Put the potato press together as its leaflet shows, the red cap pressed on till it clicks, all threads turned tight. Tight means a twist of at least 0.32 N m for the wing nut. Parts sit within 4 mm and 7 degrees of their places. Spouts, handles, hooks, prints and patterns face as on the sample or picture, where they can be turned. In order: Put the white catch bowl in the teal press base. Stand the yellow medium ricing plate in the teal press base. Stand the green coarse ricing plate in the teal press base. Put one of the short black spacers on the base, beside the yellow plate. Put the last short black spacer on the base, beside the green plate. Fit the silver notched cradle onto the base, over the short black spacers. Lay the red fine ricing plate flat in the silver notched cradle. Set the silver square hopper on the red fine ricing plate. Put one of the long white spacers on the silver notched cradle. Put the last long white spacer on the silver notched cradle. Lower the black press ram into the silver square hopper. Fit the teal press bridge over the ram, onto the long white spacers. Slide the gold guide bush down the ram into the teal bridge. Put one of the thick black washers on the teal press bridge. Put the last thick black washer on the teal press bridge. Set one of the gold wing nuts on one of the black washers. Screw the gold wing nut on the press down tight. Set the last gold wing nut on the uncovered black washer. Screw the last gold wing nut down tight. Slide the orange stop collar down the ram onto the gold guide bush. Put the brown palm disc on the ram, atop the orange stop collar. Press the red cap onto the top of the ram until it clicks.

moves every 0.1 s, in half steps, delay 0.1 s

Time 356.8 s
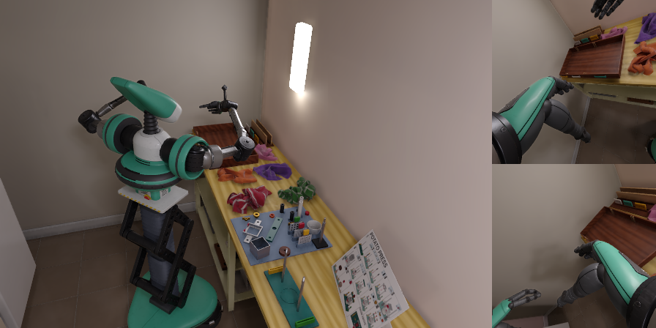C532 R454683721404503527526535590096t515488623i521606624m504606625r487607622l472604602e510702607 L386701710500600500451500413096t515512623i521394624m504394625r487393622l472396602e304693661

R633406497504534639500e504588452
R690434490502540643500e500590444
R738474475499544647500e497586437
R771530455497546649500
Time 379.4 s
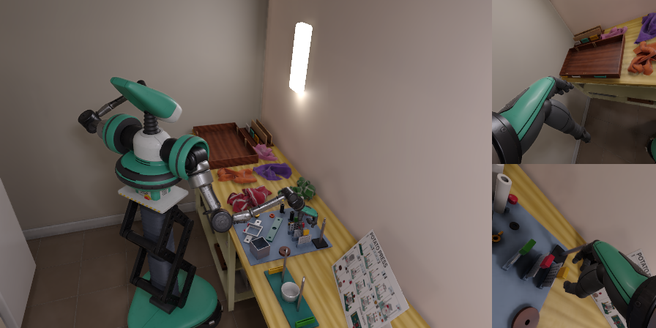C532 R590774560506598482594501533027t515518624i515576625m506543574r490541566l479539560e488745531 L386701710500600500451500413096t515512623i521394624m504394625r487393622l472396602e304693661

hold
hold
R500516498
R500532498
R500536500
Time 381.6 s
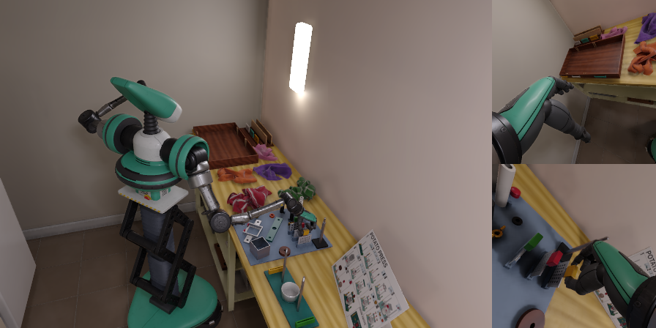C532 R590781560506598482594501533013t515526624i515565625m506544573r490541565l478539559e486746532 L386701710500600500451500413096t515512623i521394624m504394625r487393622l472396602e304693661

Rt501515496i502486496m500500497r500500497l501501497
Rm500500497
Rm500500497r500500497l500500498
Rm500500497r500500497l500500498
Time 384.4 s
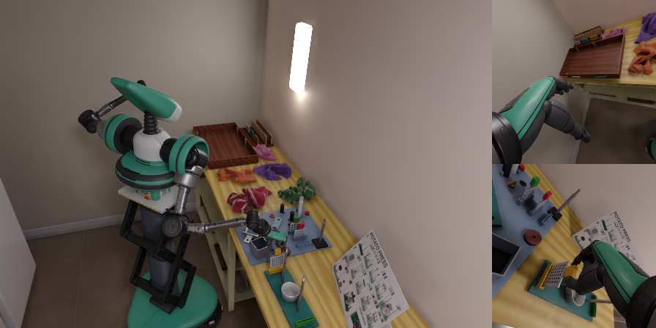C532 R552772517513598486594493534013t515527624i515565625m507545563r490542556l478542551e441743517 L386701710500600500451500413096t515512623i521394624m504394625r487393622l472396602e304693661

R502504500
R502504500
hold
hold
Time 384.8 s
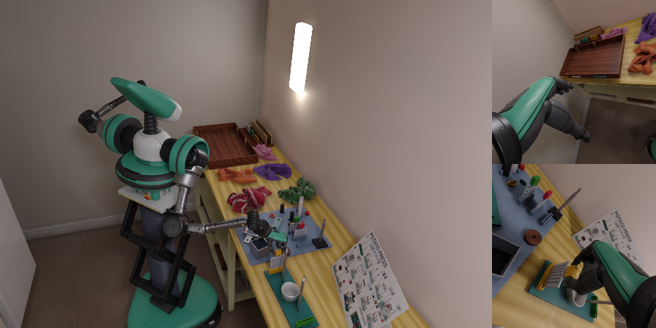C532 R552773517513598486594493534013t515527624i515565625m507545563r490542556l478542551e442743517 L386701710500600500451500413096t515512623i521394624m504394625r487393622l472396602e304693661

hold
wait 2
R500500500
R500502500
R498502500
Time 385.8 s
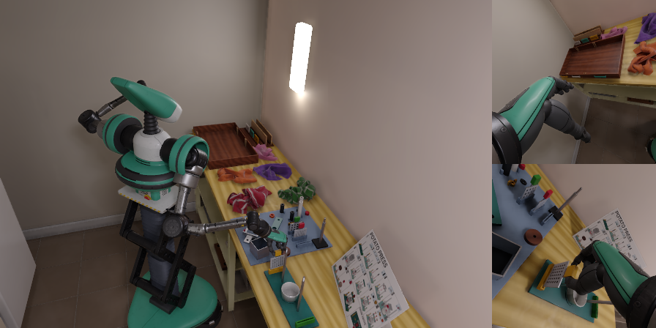C532 R552774517513598486594493534013t515527624i515565625m507545563r490542556l478542551e442744517 L386701710500600500451500413096t515512623i521394624m504394625r487393622l472396602e304693661

hold
hold
R500500500498500498500
R498500500
R496502502498498498500
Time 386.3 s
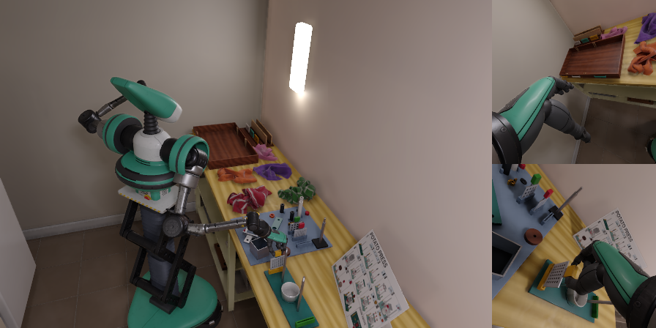C532 R552774517514598485594492534013t515527624i515565625m507545563r490542556l478542551e441744518 L387701710500600500451500413096t515512623i521394624m504394625r487393622l472396602e304693661

R496506502
R500508500500500502500
R504508500500500504500
R506508503497500506500
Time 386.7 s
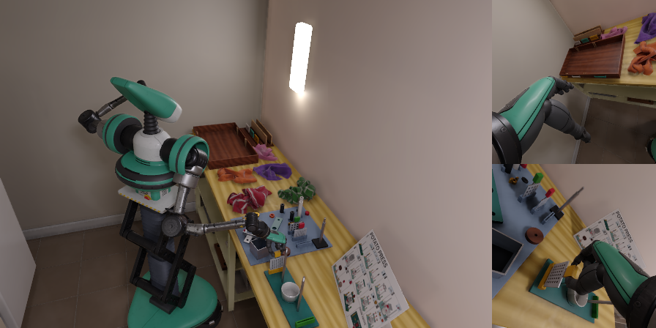C532 R552775517514598485593492535013t515527624i515565625m507545563r490542556l478542551e441744518 L386701710500600500451500413096t515512623i521394624m504394625r487393622l472396602e304693661

R506510503497500508500
R508508503497500508500
R508508503497500506500
R506510503498500504500
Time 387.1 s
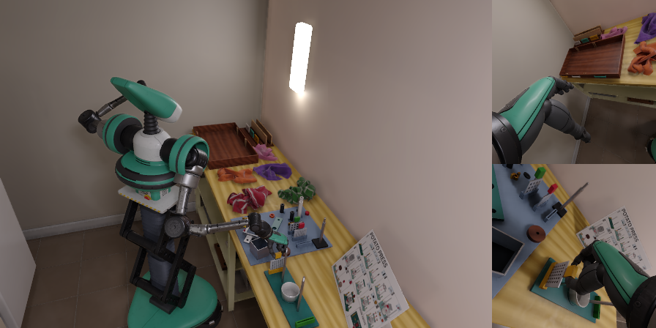C532 R553778517508598483594498535013t515527624i515565625m507545563r490542556l478542551e445744517 L387701710500600500451500413096t515512623i521394624m504394625r487393622l472396602e304693661

R502510500500500502500
R500510500t500515496r500501499
R500508500
hold
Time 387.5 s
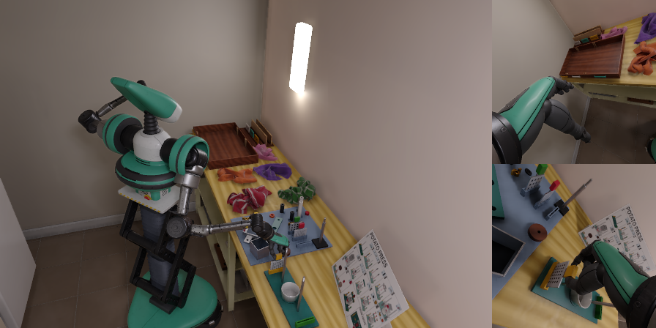C532 R554780517507598483594499535013t515527624i515565625m507545563r490542556l478542551e445744517 L387701710500600500451500413096t515512623i521394624m504394625r487393622l472396602e304693661

hold
Rt500514496i502487496
Rt500507499i501494499
Rt500499500i500501500
hold
Rt500498500i500501500
Rt500498500i500502500
Rt500497500i500503500
Rt500493500i500508500m500499505r500499502l500500502
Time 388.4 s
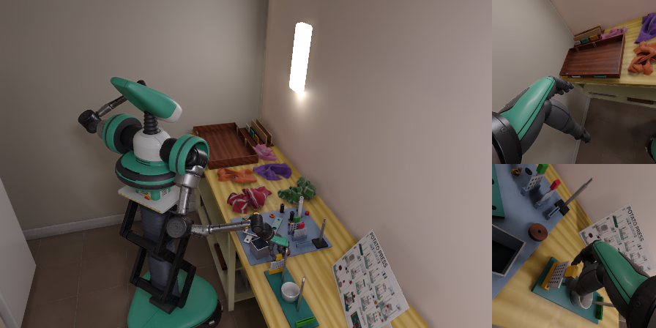C532 R554780517507598483594499535017t514524624i515567625m507545563r490543556l478542551e445744517 L386701710500600500451500413096t515512623i521394624m504394625r487393622l472396602e304693661

Rt501494500m500498507r500498506l500499503
Ri500505500m500498507r500499505
Rm500500506l501498505
Rm500501504r500500502l501499503
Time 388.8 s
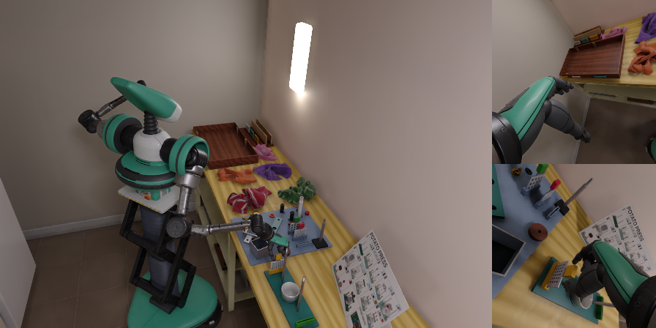C532 R554780517507598483594499535026t515518624i515575626m507543570r490541561l478541554e445744517 L386701710500600500451500413096t515512623i521394624m504394625r487393622l472396602e304693661

Rm500501503r500500502l500500503
Rr500500502l500500502
Rr500500502
Rr500500502
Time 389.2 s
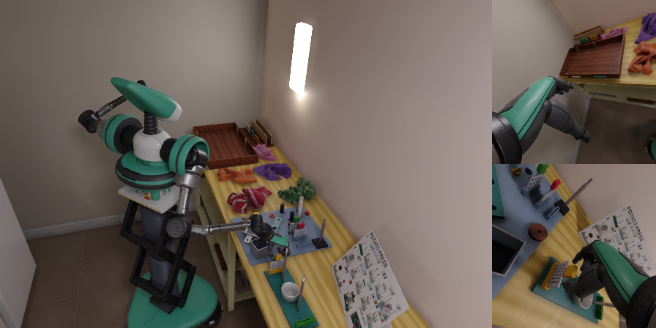C532 R554780517507598483594499535027t515518624i515576626m507544574r490541563l478540558e445744517 L386701710500600500451500413096t515512623i521394624m504394625r487393622l472396602e304693661

Rl501500501
Rr500499501
R502494504r500499501
R506476515
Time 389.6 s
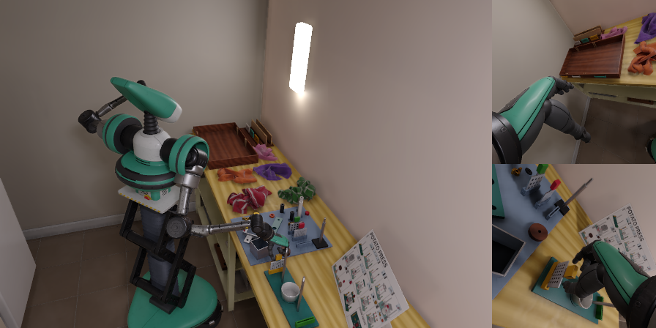C532 R554780517507598483594499535027t515518624i515576626m507544574r490541565l479540559e445744517 L386701710500600500451500413096t515512623i521394624m504394625r487393622l472396602e304693661

R516462534
R529470566500502500500
R538484589
R543490600
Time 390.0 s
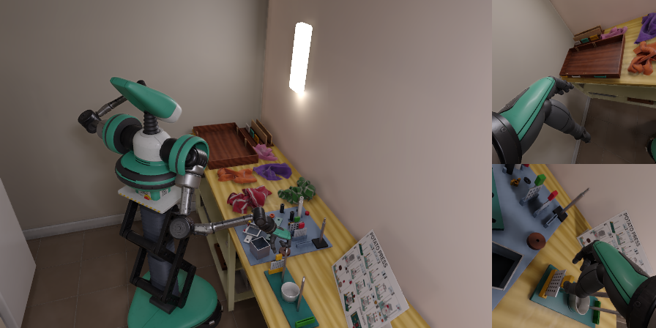C532 R558774527507598482594500535027t515517624i515576626m507544574r490540566l479540559e452746519 L386701709500600500451500413096t515512623i521394624m504394625r487393622l472396602e304693661

R545490602
R544490604
R543490602
R543490602500502500500
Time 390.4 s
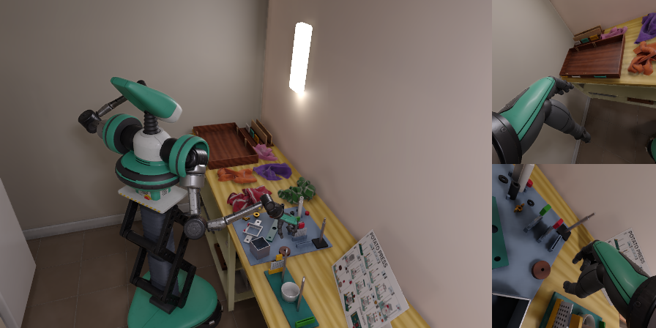C532 R566772546507598482594500534027t515517624i515576626m507544574r490540566l479540559e463749523 L387701710500600500451500413096t515512623i521394624m504394625r487393622l472396602e304693661

R543490602
R543490602
R539494595502500500500
R535500585
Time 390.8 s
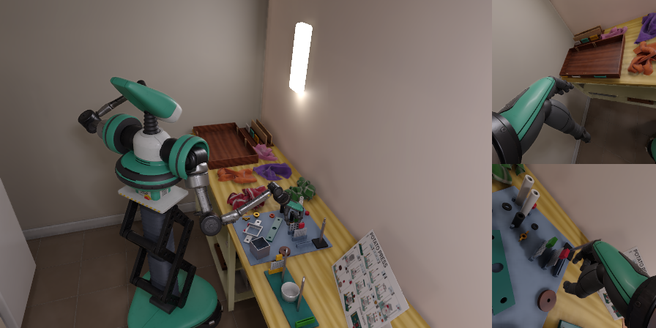C532 R576770570506598481594501533027t515517624i515576626m507544574r490540566l479540559e481750535 L387701710500600500451500413096t515512623i521394624m504394625r487393622l472396602e304693661

R528506570
R521516547
R511522527
R505514511
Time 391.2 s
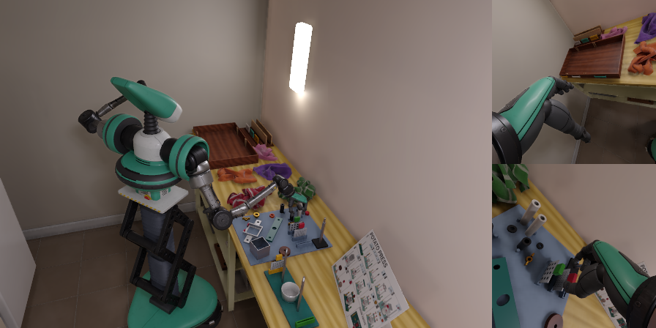C532 R582772582506598481594501533027t515517624i515576626m507544574r490540566l479540559e487749541 L387701710500600500451500413096t515512623i521394624m504394625r487393622l472396602e304693661

R500504502
hold
hold
hold
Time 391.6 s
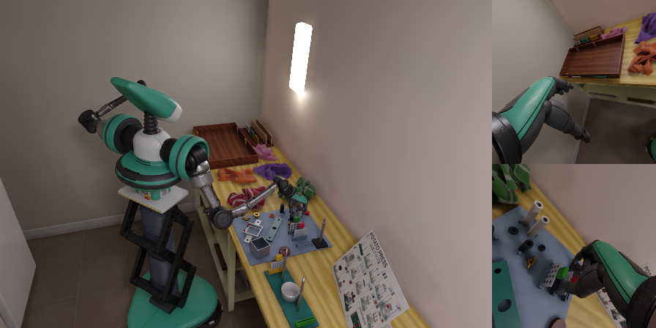C532 R582774584506598482594500533027t515517624i515576626m507544574r490540566l479540559e487750541 L386701710500600500451500413096t515512623i521394624m504394625r487393622l472396602e304693661

R500516500500502500500
R498534500
R498538500
R500530500
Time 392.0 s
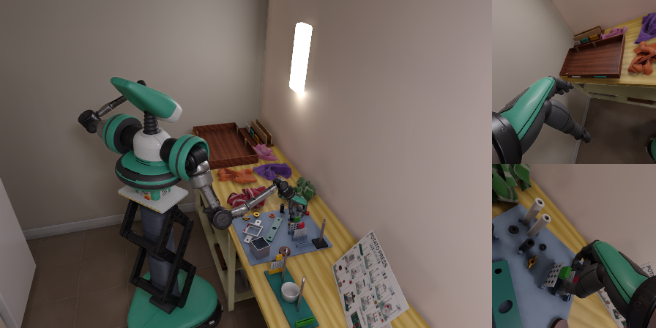C532 R582778584506598481595500532027t515517624i515576626m507544574r490540566l479540559e485751542 L386701710500600500451500413096t515512623i521394624m504394625r487393622l472396602e304693661

R500516500
hold
hold
Rt500503500i500497500
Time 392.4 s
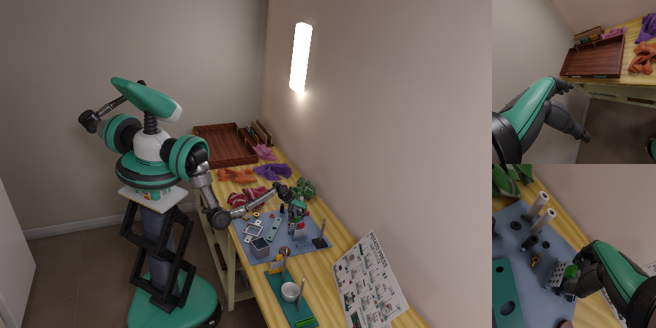C532 R582781584506598481595500532027t515517624i515576626m507544574r490540566l479540559e485751542 L386701710500600500451500413096t515512623i521394624m504394625r487393622l472396602e304693661

Rt500505500i500494500
hold
Rt500504500i500494500
Rt500503500i500494500
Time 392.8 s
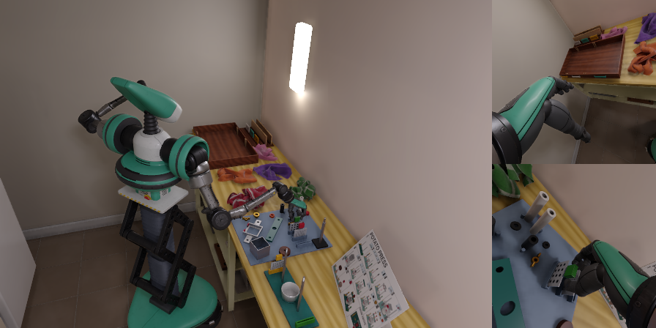C532 R582781584506598482595500532020t515522624i515570626m507544574r490540566l479540559e485751542 L386701710500600500451500413096t515512623i521394624m504394625r487393622l472396602e304693661

Rt500503500i500494500
Rt500504500i500499500
Rt500504500
Rt500499500i500497499
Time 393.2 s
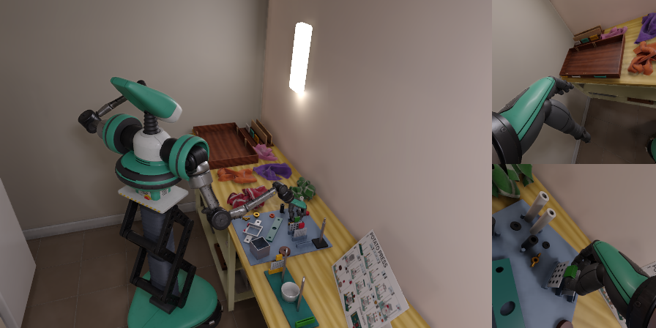C532 R582781584506598482595500532015t515525624i515567626m507544574r490540566l479540559e485751542 L387701710500600500451500413096t515512623i521394624m504394625r487393622l472396602e304693661

Rt500504499i501491498
Rt501509498i502486497m500500497r500500497l500500498
Rt501515497i502485496
Rm500500497r500500497l501500497
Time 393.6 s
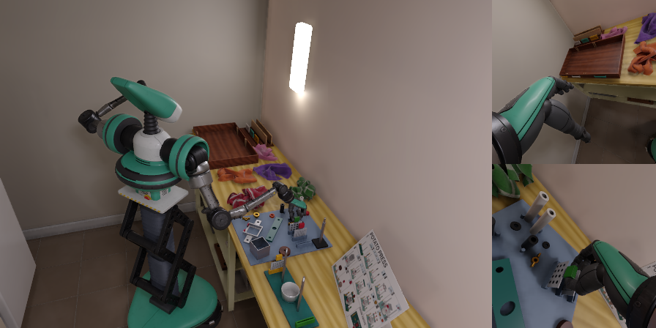C532 R582781584506598482595500532013t515526624i515564625m507544572r490540563l479540558e485751542 L387701710500600500451500413096t515512623i521394624m504394625r487393622l472396602e304693661

Rt501515496i502485495m500500497r500500497
Rm500500497l501501498
Rm500500497r500500497l500500498
hold
R500494500m500500497r500501497l500500498
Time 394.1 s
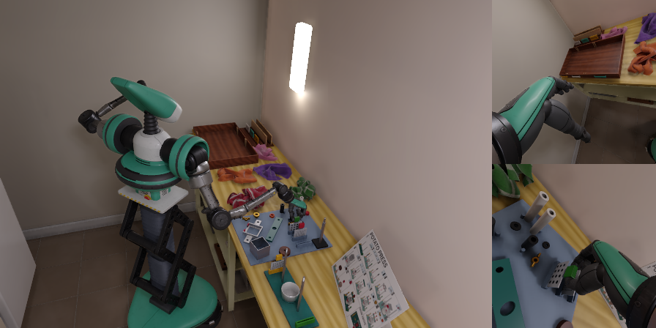C532 R582781584506598482595500532013t515526624i515564625m507544568r490540560l479540555e485751542 L387701710500600500451500413096t515512623i521394624m504394625r487393622l472396602e304693661

R500472500
R500446500m500500497r500501498l500501498
R500420500
R500402496
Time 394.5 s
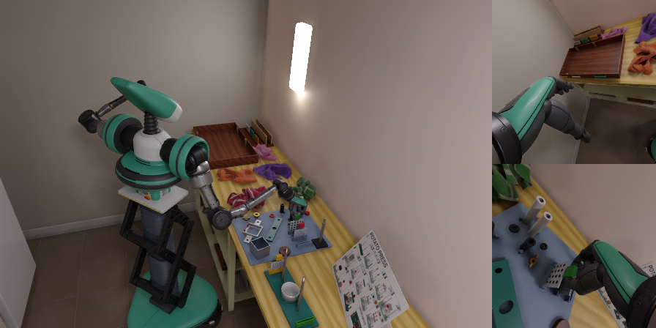C532 R582776584506598482595500532013t515526624i515564625m507544565r490541558l478540553e486750542 L387701710500600500451500413096t515512623i521394624m504394625r487393622l472396602e304693661

R500394482i502486496m500501498r500501499l500501499
R498398466
R497414439500500500500
R495432419r499502499
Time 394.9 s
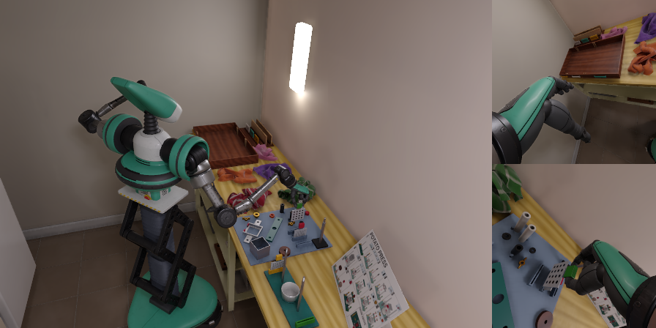C532 R582752579507598482595500533013t515526624i515564626m507545562r490542556l478542551e493746539 L387701710500600500451500413096t515512623i521394624m504394625r487393622l472396602e304693661

R493452403500500500500
R494464395500500498500
R494472393
R494474393500500498500
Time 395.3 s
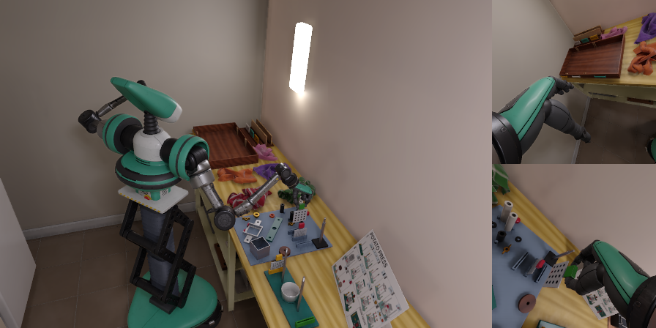C532 R581743558508598482594499533013t515526624i515564626m507545562r490543556l478542551e490745533 L387701710500600500451500413096t515512623i521394624m504394625r487393622l472396602e304693661

R494474393
R494474393
R494474393500500498500
R494474393
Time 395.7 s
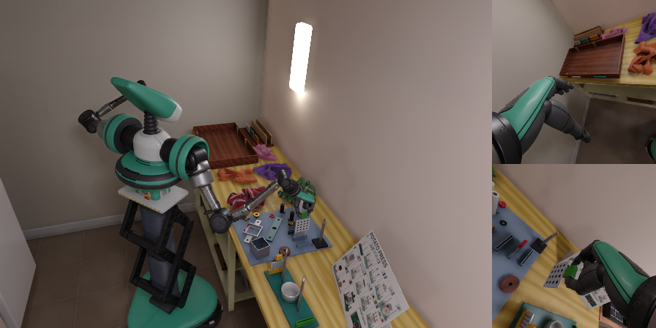C532 R579737535509598483594497533013t515526624i515564626m507545562r490543556l478542551e489743528 L387701710500600500451500413096t515512623i521394624m504394625r487393622l472396602e304693661

R492474392
R494472393500500498500
R494474393
R494474393
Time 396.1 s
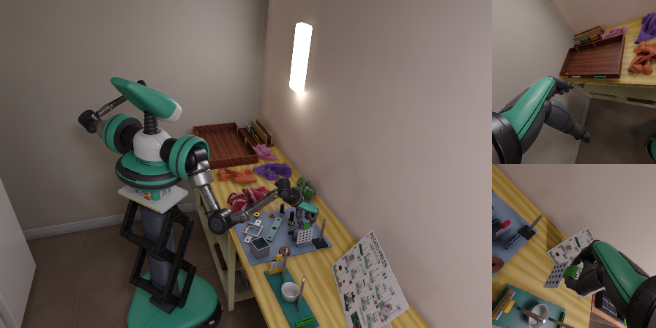C532 R578732512510598484594495534013t515526624i515564626m507545562r490543556l478542551e490738522 L387701710500600500451500413096t515512623i521394624m504394625r487393622l472396602e304693661

R492474392498500498500
R492472392
R494472393500500498500
R494474393
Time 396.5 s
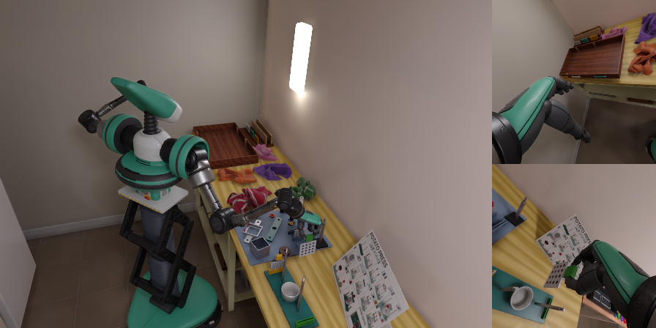C532 R577726488512598485594494534013t515526624i515564626m507545562r490543556l478542551e493730515 L387701710500600500451500413096t515512623i521394624m504394625r487393622l472396602e304693661

R494476393498500498500
R494480393498500498500
R494500395
R493528403498500498500
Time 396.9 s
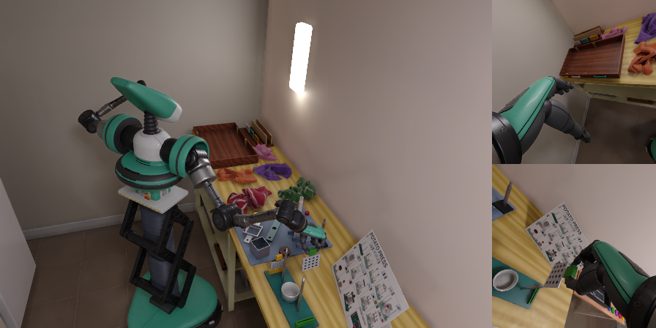C532 R576722468513598486594493534013t515526624i515564626m507545562r490543556l478542551e496721509 L387701710500600500451500413096t515512623i521394624m504394625r487393622l472396602e304693661

R494564429
R497592455
R498608480
R501608494
